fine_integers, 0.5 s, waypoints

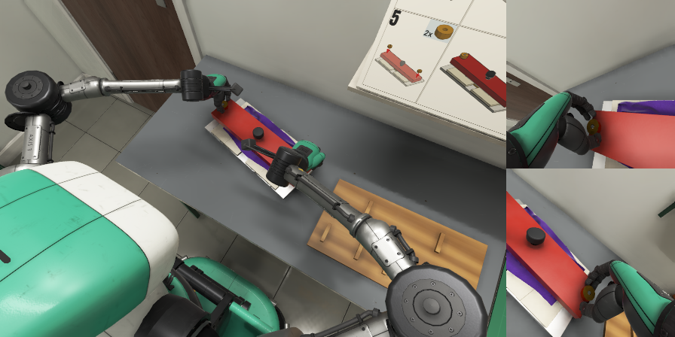R 533 -108 67, -1 -1 -100, 100 -4 -1, 33, tips 15 23 125, 24 70 126, 6 71 125, -10 40 65, -22 39 59. L 617 197 70, 1 -1 -100, -93 -38 -1, 32, tips 15 -23 124, 24 -70 125, 7 -70 125, -10 -41 64, -22 -39 58. Base. Camera 205 -245 783, 33 31 -89, 52 -85 -10
53273,-10801,6672,-22573,-21791,221,3306,1514,2263,12458,2381,7049,12552,575,7089,12506,-988,4026,6506,-2165,3931,5943,61724,19668,6983,26050,-17550,169,3225,1514,-2302,12416,2399,-7016,12531,682,-7039,12529,-1020,-4057,6415,-2165,-3895,5813,0,0,0

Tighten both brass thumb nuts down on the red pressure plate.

53516,-10842,6689,-11589,-29178,140,3337,1532,2272,12459,2380,7055,12550,575,7096,12502,-989,4030,6579,-2146,3935,5956,61784,19780,6820,30954,-5077,-120,3182,1559,-2250,12340,2399,-7026,12529,682,-6987,12463,-1020,-4057,6615,-2146,-3897,5948,27,-2,-2
